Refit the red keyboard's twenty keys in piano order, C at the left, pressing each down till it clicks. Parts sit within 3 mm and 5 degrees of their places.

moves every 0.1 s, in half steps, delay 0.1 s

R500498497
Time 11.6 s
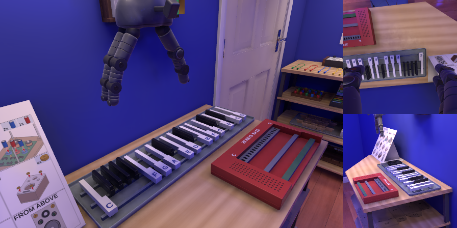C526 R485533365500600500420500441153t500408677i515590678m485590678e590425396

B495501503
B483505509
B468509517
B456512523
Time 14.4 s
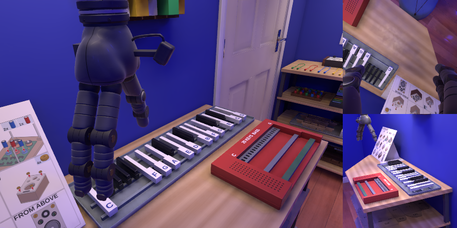C526 R476547328501600500480500402153t500408677i515590678m485590678e580429358

R474524520500462503500e481510485
R474524520500462500500
R474522520500460500500
R474522520501460501500
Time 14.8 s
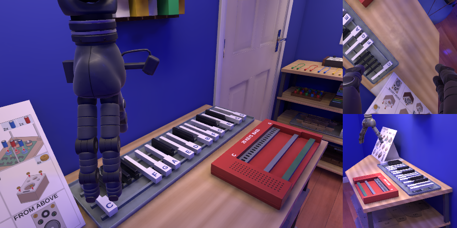C526 R470553333501600500508500400153t500408677i515590678m485590678e576430355

R474522523500462503500
R476522521500462503500
R474520523501462501500
R474520523501462501500
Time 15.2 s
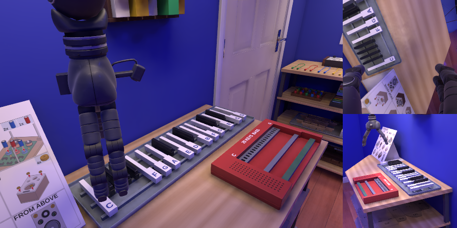C526 R465558338500600499537499407153t500408677i515590678m485590678e572432352

R473518521501462501500e474526496
R474520525501462501500e475534501
R474520525501462501500e474542508
R476520524501464501500e475548513
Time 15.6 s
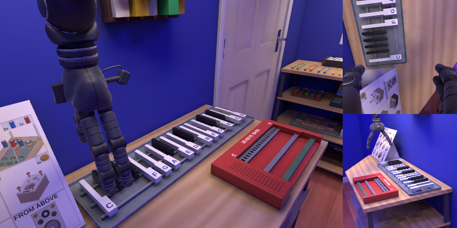C526 R459563344500600500562500421153t500408677i515590678m485590678e567437351

R474520523500476500500e475550513
R474520523500488500500e473546506
R474520523e472548504
R474518523e473552506
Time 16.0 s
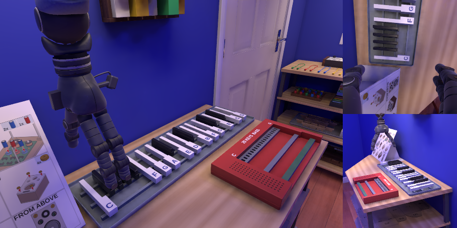C526 R453567350500600499573499432153t500408677i515590678m485590678e563445353

R474520523e473550500
R476518524e473546497
R478516521e476544497
R484514515e479540497
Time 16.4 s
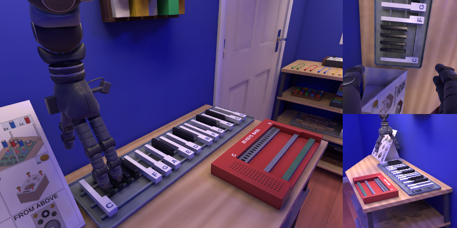C526 R448572355500600499573499432153t500408677i515590678m485590678e558454353

R489508509e483530495
R492504506
hold
R500500500
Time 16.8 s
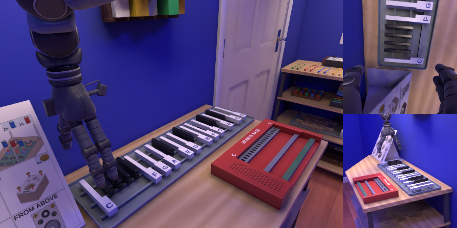C526 R445574357500600499573499432153t500408677i515590678m485590678e555459353

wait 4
R503496497
R503494497
hold
hold
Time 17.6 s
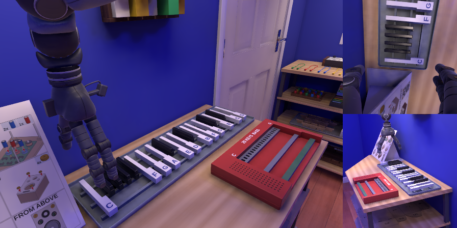C526 R445574357500600500573500432153t500408677i515590678m485590678e555459353

hold
R504512496
R507526493
R512544489500498500500
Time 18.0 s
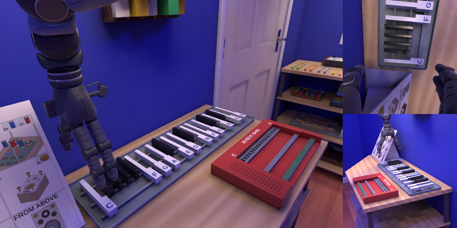C526 R446575357500600500573500432153t500408677i515590678m485590678e555460354

R514554488
R512560489
R510554492
R504538496501498501500
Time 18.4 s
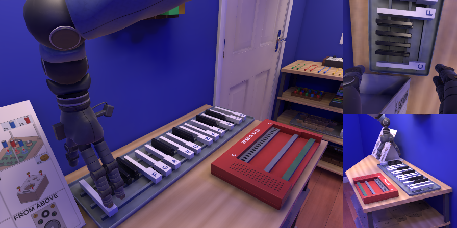C526 R448587355500600500574500432153t500408677i515590678m485590678e555465357

R503522497
R501508499500500500500
R501502499
hold
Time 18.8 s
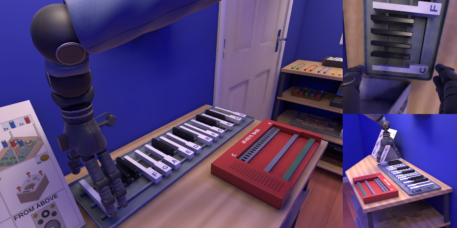C526 R448592355500600500574500433153t500408677i515590678m485590678e555468359

hold
R501514496t500504500i500496500m500496500
R501528493t500512500i500488500m500488500
R503524494
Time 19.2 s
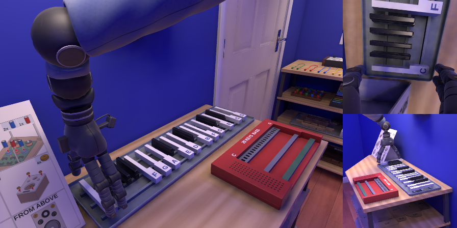C526 R448594355500600500574500433153t500411677i515587679m485587679e555469359

Rt500501500i500501500m500501500e494520503
Rt500502502i500500501m500501501
Rt500507503i500495502m500496502
Rt500511502i500490502m500490502
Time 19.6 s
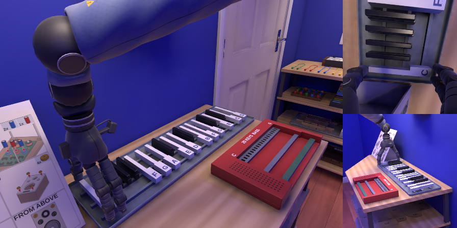C526 R448596355500600500574500433144t500417678i515583679m485583679e554472360

R500494497e496518502
R500486497m500494501
R503476497t500509502
R518468484t500510502m500494501
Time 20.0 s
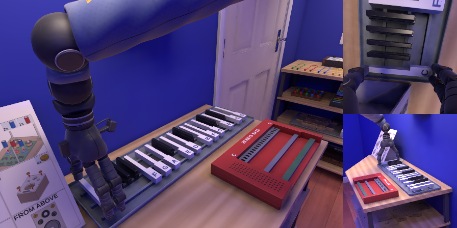C526 R448595355500600500574500433140t500418677i515581679m485580679e555473361

R537466468i500492501
R559462459
R579460461
R594470482
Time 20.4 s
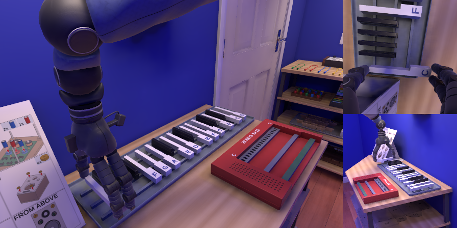C526 R457588348500600500574501433140t500419677i515581678m485580679e560466365

R601482508e570470563
R606492523
R605494527
R605496530
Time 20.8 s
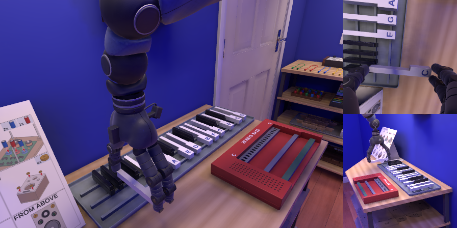C526 R479584350499600500574501433140t500419677i515581678m485580679e576458378

R603494529e578486557
R603494529e579484553
R603494529e582486550
R605496530
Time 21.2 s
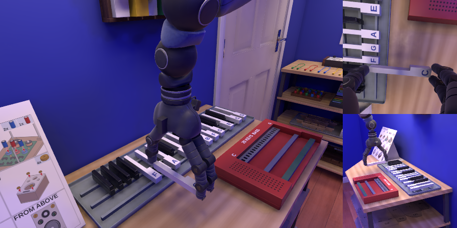C526 R501583356499600500574501433140t500419677i515581678m485580679e594455391

R603496529
R601494529
R601494529e588496539
R602494527e591494534
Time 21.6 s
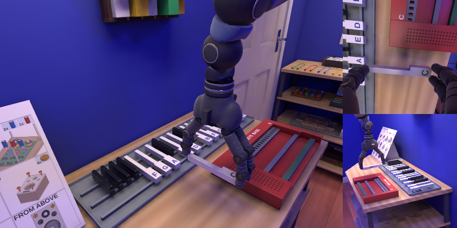C526 R523583363499600500574501433140t500419677i515581678m485580679e613453401

R603494529e595496532
R603496529e596500530
R599496528e595502526
R585498523e583504521
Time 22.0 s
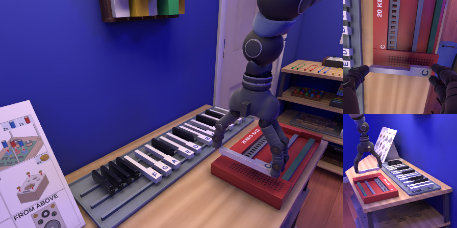C526 R545582370499600500574500433140t500419677i515581678m485580679e634451408

R563502517
R539504511
R520506505
R507504498
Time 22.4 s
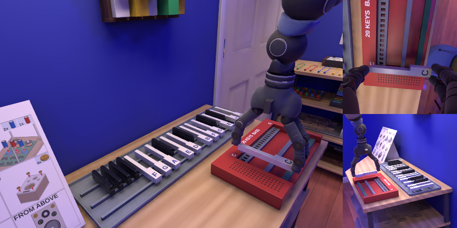C526 R557583373499600500574500433140t500419677i515581678m485580679e649452411

hold
hold
R498504496
R497512494
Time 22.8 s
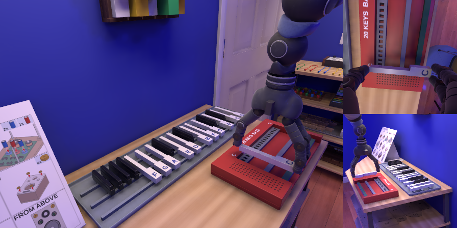C526 R558584373500600500574500433140t500419677i515581678m485580679e649453412

R497514494
R497512494
R498510496
R498508496
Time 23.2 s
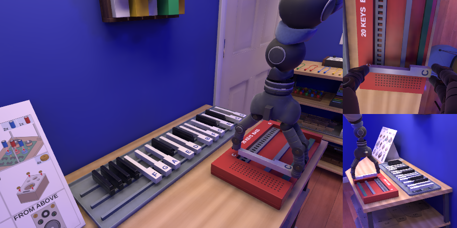C526 R557587373500600500574500433140t500419677i515581678m485580679e647454412

R500508497
R500512497
R499512499
R497510497
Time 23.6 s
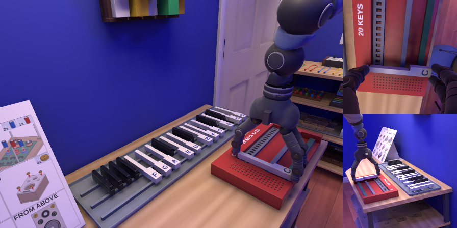C526 R557590372500600500574500433140t500419677i515581678m485580679e646456413

R498508496
R500506497
hold
hold
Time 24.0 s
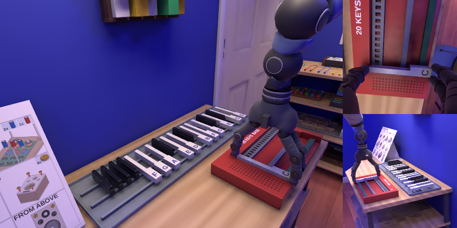C526 R557592373500600500574500433140t500419677i515581678m485580679e645458413

hold
Rt500505501i500496501m500497501
Rt500501500i500500501m500500501
Rt500498500i500502500m500502500
Rt500497500i500502500m500503500
Rt500496500i500503500m500503500
Rt500495500i500504500m500505500
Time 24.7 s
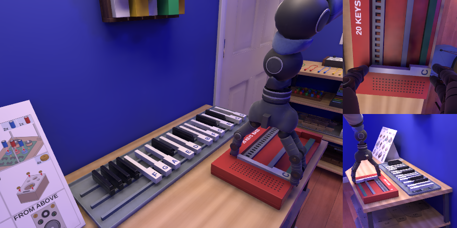C526 R557592373500600500574500433145t500416677i515583678m485583679e645458413

Rt500494500m500503500
Rt500495499
Rm500500499
hold
